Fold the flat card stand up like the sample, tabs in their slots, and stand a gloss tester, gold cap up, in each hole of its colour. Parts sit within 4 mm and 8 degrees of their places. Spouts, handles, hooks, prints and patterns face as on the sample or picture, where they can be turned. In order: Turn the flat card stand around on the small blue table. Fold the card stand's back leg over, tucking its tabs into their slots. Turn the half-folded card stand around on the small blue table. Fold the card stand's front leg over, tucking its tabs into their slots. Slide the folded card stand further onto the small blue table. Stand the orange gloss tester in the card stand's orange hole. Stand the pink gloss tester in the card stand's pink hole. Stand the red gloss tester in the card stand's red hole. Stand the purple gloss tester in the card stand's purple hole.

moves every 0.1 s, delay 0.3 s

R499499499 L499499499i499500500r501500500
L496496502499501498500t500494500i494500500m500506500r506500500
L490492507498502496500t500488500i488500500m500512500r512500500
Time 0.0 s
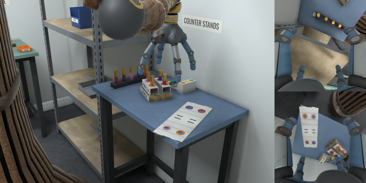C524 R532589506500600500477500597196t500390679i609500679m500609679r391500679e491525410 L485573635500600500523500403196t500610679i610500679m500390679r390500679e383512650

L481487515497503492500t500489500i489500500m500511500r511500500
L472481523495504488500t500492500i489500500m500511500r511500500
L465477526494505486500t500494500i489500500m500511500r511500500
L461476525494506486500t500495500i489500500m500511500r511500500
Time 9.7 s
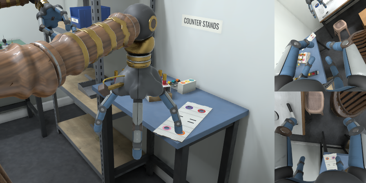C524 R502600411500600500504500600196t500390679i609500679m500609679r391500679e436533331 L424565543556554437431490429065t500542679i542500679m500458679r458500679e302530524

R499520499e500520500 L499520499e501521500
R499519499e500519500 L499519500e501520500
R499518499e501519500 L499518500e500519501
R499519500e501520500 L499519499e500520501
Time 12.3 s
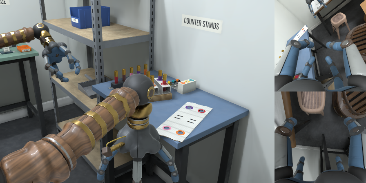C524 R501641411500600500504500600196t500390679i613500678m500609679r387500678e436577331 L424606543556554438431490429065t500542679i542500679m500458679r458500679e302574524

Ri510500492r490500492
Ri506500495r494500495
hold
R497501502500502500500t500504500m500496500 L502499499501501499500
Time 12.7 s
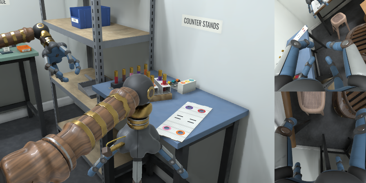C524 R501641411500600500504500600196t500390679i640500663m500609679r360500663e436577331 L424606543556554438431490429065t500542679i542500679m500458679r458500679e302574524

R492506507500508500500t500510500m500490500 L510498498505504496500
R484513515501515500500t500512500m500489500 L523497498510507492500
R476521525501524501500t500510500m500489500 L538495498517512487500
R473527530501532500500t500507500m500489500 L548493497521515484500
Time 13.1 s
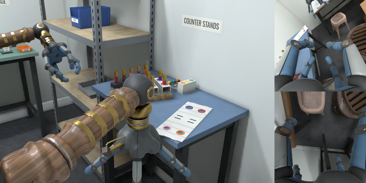C524 R501641411500600500505500600196t500392679i646500657m500608679r354500657e436577331 L424606543556554437430490429065t500542679i542500679m500458679r458500679e302574524

R477533529501537497500t500505500m500489500 L552492496522515483500
R488535524502538492500t500505500m500489500 L553492494521513483500
R504532519504538486500t500506500m500489500e459527527 L553492493520510484500e536518518
R520527516507536480500t500507500m500489500e460522524 L553492491519508486500
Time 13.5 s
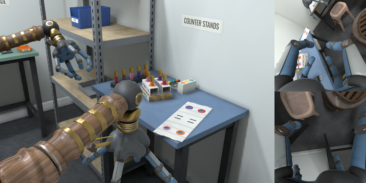C524 R492650421499600502540499592168t500406679i646500657m500593679r354500657e427588340 L440605543556558441420518443065t500542679i542500679m500458679r458500679e312581532

R533521513511532476500t500508500m500489500e461518520 L553493490518506487500
R540514512516526474500t500508500m500489500e469511507 L552493489516503487500
R539510511521520475500t500508500m500489500e479503491 L550493488515502488500
R532508510525515478500t500508500m500488500e483499481 L549494488515501489500
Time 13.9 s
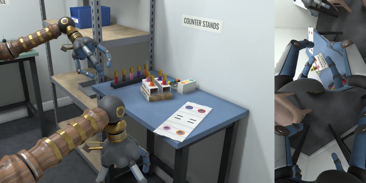C524 R494664431519598503582482555146t500413679i646500657m500579679r354500657e409600353 L463602540559561448420550468065t500542679i542500679m500458679r458500679e329589540

R520508508529511483500t500508500m500488500e486495472 L547495488515499490500
R509508508532508487500t500508500m500488500e483495473 L545496489514498491500
R499507505535506493500t500510500m500487500e482495474 L546496488514497492500
R491506504539504499500t500512500m500487500e486493473 L547497488514496492500
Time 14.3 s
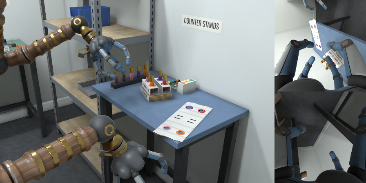C524 R512669437554583517581444515122t500424679i646500657m500566679r354500657e398603353 L486600536567561458429569486065t500542679i542500679m500458679r458500679e345596542

R488502499541505504500t500512500m500487500e498488467 L549499488515494493500
R487496496541505509500t500513500m500487500e514481461 L551502487516493494500
R490491492538505512500t500513499m500487499 L548503487516493496500
R496487489535506513500t500513499m500486499 L542505489515492499500
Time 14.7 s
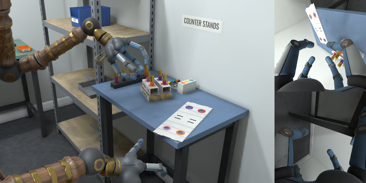C524 R513671442565559547575439474094t500437679i646500657m500550679r354500658e391601344 L507598531575560473438578500065t500542679i542500679m500458679r458500679e362602536

R501485488532505513500t500513500m500487500e543472469 L537506491514491501500
R505484488529504513500t500511500m500488500e543473477 L531507492513492502500
R507483489527504513500t500512500m500493500 L526508492511492504500
R511481489526504514500t500512500m500494499 L523509492510491507500e539493440
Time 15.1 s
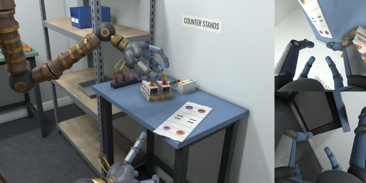C524 R509668442563536569577478440061t500453679i646500657m500534679r354500658e398593329 L529600527580559493442580513065t500542679i542500679m500458679r458500679e381608519

R516479488526504515500t500512500m500496500 L521511490509490510500e541488441
R519478488525505516500t500509500m500499500 L519512489509490512500e543482443
R522477490523505516500t500505497i498500501m500489495r502500501 L514513483506490517500
R525477490522504515500t500502500i499500500m500499500r501500500 L509514478503489520500
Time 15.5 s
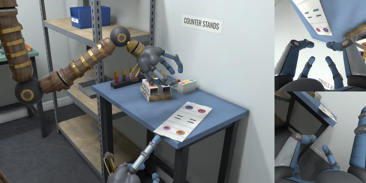C524 R512660437563518576572521435034t500469679i646500657m500523679r354500658e414584322 L541604523576564512435574519065t500542679i542500679m500458679r458500679e398607492

R526478491520504513500t500503499m500496498 L504514471500488523500
R525479494516503511500t500510495i501500499m500488493r499500499 L497514462495489525500
R522482496512503509500t500502501i505500495m500503502r495500495 L492512456491489525500
R515488498508502506500t500501500i505500496m500498500r495500496 L491509454487490523500e541460468
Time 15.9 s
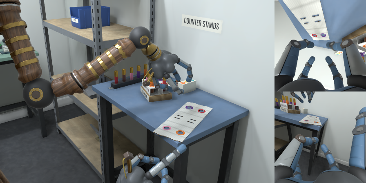C524 R522650432565506576558560445019t500478677i642500661m500516677r358500661e424577320 L547611516556578527418555515065t500542679i542500679m500458679r458500679e416598469

R508492500505501503500t500494503i506500495m500509504r494500494 L491507456485491519500e534464474
Rt500498501m500505502r495500496 L492507464486491514500e525472483
Rr495500496 L494507473488492509500e518481490
Rt500500501 L496505483491495505500e512487494
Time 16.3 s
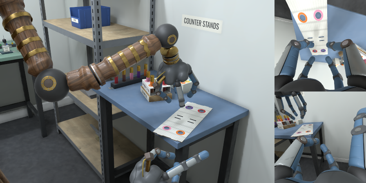C524 R532643430568501574546578457013t500482677i641500662m500514677r359500662e430574321 L544617498522595523403523496065t500542679i542500679m500458679r458500679e434583453

Rr497500497 L498502491495497503500
Rr499500499 L498500497
hold
L499500501
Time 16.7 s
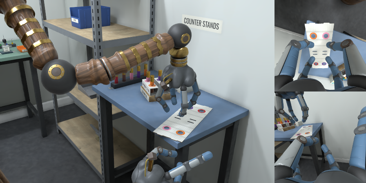C524 R533642430568500573545579458019t500480678i646500658m500519678r355500658e431574321 L541621484506600508402507483065t500542679i542500679m500458679r458500679e441575448

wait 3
R499498501 L499499502
R498498502 L499499503
hold
R499499501
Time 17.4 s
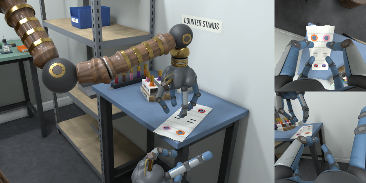C524 R533642430568500573545579458020t500480679i646500658m500519678r354500657e431574321 L541621483504600506402505482065t500542679i542500679m500458679r458500679e441574447

hold
L499500501
L498507500
L497516499499501500500
L496526498
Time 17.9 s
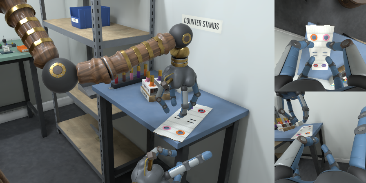C524 R533641430568500573545579458020t500480679i646500658m500519678r354500657e430574321 L541621484504600506402505482065t500542679i542500679m500458679r458500679e441574448

L495533498500501500500
L496528498
L498519500500501499500
L497509501500506499500
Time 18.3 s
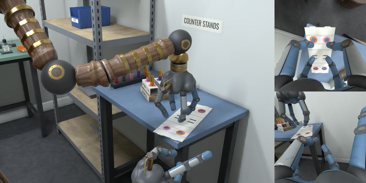C524 R533641430568500573545579458020t500480679i646500658m500519678r354500657e430574321 L540628483504600506402505483065t500542679i542500679m500458679r458500679e439576449

L494503500500513500500
L491499499500521500500e493507505
L489499499499528500500e490511507
L485499499499531500500e487515511
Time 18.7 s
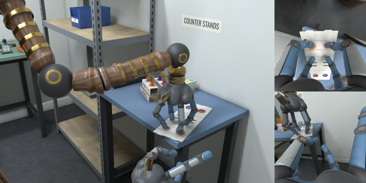C524 R533641430568500573545579458020t500480679i646500658m500519678r354500657e430574321 L539637482504600506401505487065t500542679i542500679m500458679r458500679e436580451

L481500502500531500500e484517514
L480500505500531500500e484516517
L481500507500532500500e486515519
L482500508499532501500e489513519
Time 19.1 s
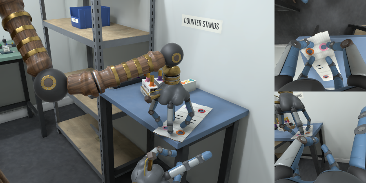C524 R533641430568500573545579458020t500480679i646500658m500519678r354500657e430574321 L535637481506600504404505526065t500542679i542500679m500458679r458500679e431586455

L484499509499531501500e492512518
L487500510500531500500e494510518
L489500511500532500500e496508518
L491499511500532500500e499505516
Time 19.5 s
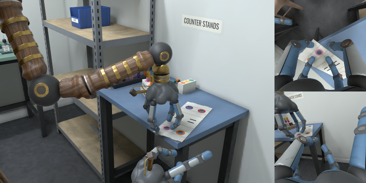C524 R533641430568500573545579458020t500480679i646500658m500519678r354500657e430574321 L527637483507600501427505568065t500542679i542500679m500458679r458500679e423593463

L493499511499531501500
L496500511499531501500
L498500511500531500500
L499500509500529500500
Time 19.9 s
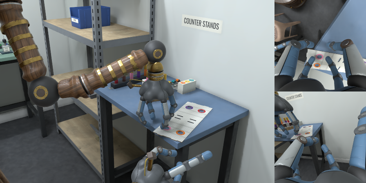C524 R533641430568500573545579458020t500480679i646500658m500519678r354500657e430574321 L522637488507600498467504594065t500542679i542500679m500458679r458500679e419597471

L500500507500525500500
L501499505500519499500
L501499503500511499500
L502499502499500500500e506497495
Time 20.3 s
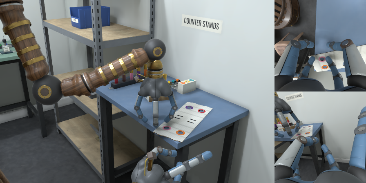C524 R533641430568500573545579458020t500480679i646500658m500519678r354500657e431574321 L521637492504600495513505599065t500542679i542500679m500458679r458500679e421599477

L503497503500490500500e508495492
L509488505502488500500
L516479507503491500500
L524483509505494501500
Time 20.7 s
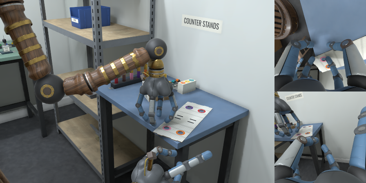C524 R533641430568500573545579458020t500480679i646500658m500519678r354500657e430574321 L522637493503600494530505595065t500542679i542500679m500458679r458500679e422598478

L528494510507498501500
L524500508507500501500
L515500506505500500500
L506499503
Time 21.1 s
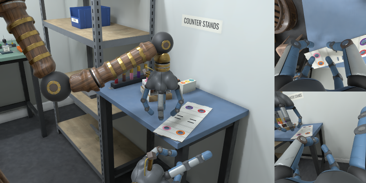C524 R533641430568500573545579458020t500480679i646500658m500519678r354500657e430574321 L529631496503600499516501599065t500542679i542500679m500458679r458500679e431593474

L501499502
hold
hold
hold
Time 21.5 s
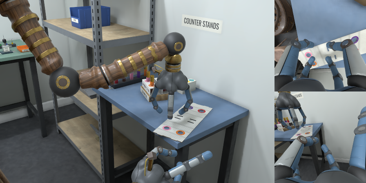C524 R533641430568500573545579458020t500480679i646500658m500519678r354500657e430574321 L537631498502600506516494599065t500542679i542500679m500458679r458500679e437589474

hold
L500499499500494499500
L500498497500487499500
L501496495499478499500e506492487
L502494493499470498500e507490483
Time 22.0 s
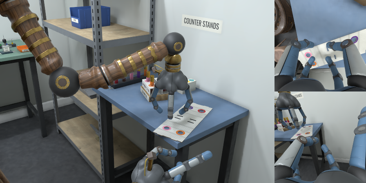C524 R533641430568500573545579458020t500480679i646500658m500519678r354500657e430574321 L537631498502600506516494598065t500542679i542500679m500458679r458500679e437590474

L502494491499466498500e506490483
L502494491499465498500e506490484
L502494491499465498500e506489484
L502494492499465498500e506489484
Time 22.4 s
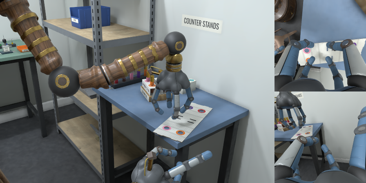C524 R533641430568500573545579458020t500480679i646500658m500519678r354500657e430574321 L538630496503600506484495599065t500542679i542500679m500458679r458500679e438587469

L502494492499465497500e505488483
L502494492499464497500
L503493491499464498500
L502494492499465498500
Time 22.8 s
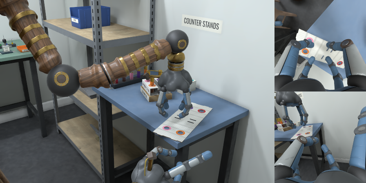C524 R533641430568500573545579458020t500480679i646500658m500519678r354500657e430574321 L539628492503600505436498577065t500542679i542500679m500458679r458500679e440583462

L502494492499466498500
L502495492499468498500e506486484
L502495494499474498500e505487485
L501496496499480498500
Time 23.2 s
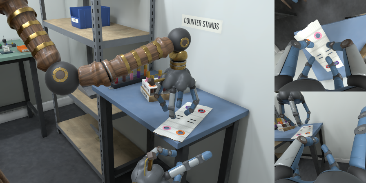C524 R533641430568500573545579458020t500480679i646500658m500519678r354500657e430574321 L541625488504600506405502532065t500542679i542500679m500458679r458500679e441579455

L500497497500486499500
L500497499500491500500
hold
L499499501
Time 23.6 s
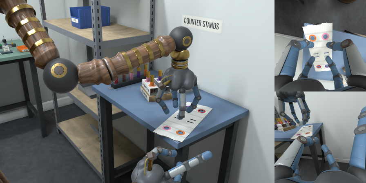C524 R533641430568500573545579458020t500480679i646500658m500519678r354500657e430574321 L542623485504600505400505491065t500542679i542500679m500458679r458500679e442574448

hold
hold
L499509501
L499520501
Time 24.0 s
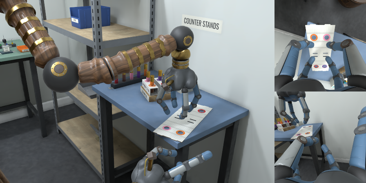C524 R533641430568500573545579458020t500480679i646500658m500519678r354500657e430574321 L542623484504600506402504483065t500542679i542500679m500458679r458500679e442573448

L498529502
L498533502
L498527502
L499516500
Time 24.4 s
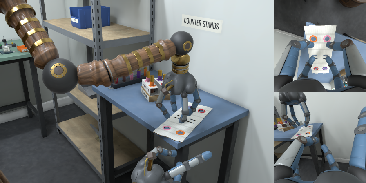C524 R533641430568500573545579458020t500480679i646500658m500519678r354500657e430574321 L542629484503600506401504483065t500542679i542500679m500458679r458500679e441575449

L497507500500505499500
L494502500500512499500e495505501
L490501500500520500500
L487501498500526500500
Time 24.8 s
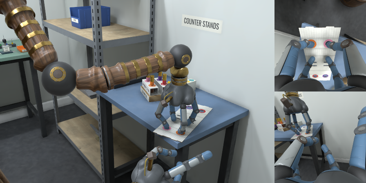C524 R533641430568500573545579458020t500480679i646500658m500519678r354500657e430574321 L542639484504600506401504484065t500542679i542500679m500458679r458500679e439578451

L484501500500529500500
L482501502500530500500t500502501i502502501
L480501503500530500500
L479501505500530500500i503503501e483515514
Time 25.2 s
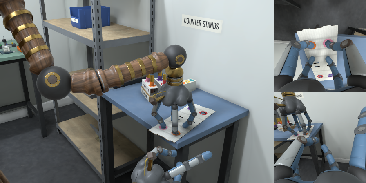C524 R533641430568500573545579458020t500480679i646500658m500519678r354500657e430574321 L538639483506600504401505516064t500541678i541499679m500458679r458500679e435582453

L480501506500530500500t500503501
L482501508500529500500
L483501509500529501500i502501500
L486501510500530501500i501500500
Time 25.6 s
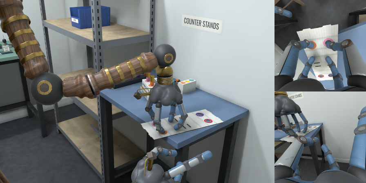C524 R533641430568500573545579458020t500480679i646500658m500519678r354500657e430574321 L530639484507600501418505557064t500541679i542500679m500458679r458500679e426590459

L488501510499530500500t500503501
L490501510499529500500t500503501i500499500e496506514
L492501511499529500500t500504501e499504512
L494501510500530500500i500499500e500504512
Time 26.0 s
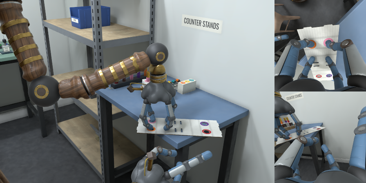C524 R533641430568500573545579458020t500480679i646500658m500519678r354500657e431574321 L524639488507600499451504587064t500541679i543501679m500458679r458500679e421596467

L495501510500530500500e502503512
L497501508499529500500e504501510
L499501507499525500500i499500500r500500499
L500501506499521500500
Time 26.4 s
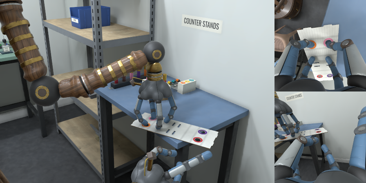C524 R533641430568500573545579458020t500480679i646500658m500519678r354500657e431574321 L521639491505600496493504600065t500542679i543500679m500458679r458500679e419598474

L500501504499515500500t500503502
L501501503500509500500
L503500504500499499500i499505500r500500501
L506498506500490499500
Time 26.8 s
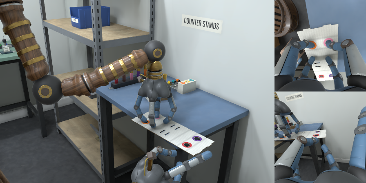C524 R533641430568500573545579458020t500480679i646500658m500519678r354500657e431574321 L521639494503600494527505596065t500542678i543496679m500458679r458500678e420599477

L512488508501489500500t500504501i497507499
L518480509503492500500i494508498
L525484509506496500500t500499499i498502499
L528494510507499501500t500497499i500499500e529482491
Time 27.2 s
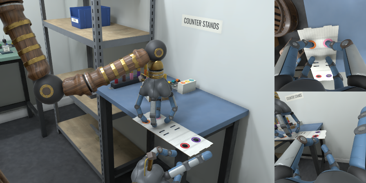C524 R533641430568500573545579458020t500480679i646500658m500519678r354500657e431574321 L522638495503600495521504598067t500544680i546496680m500458679r458500679e422598477

L522499508506500501500t500497499
L513500504504500500500
L505500503
hold
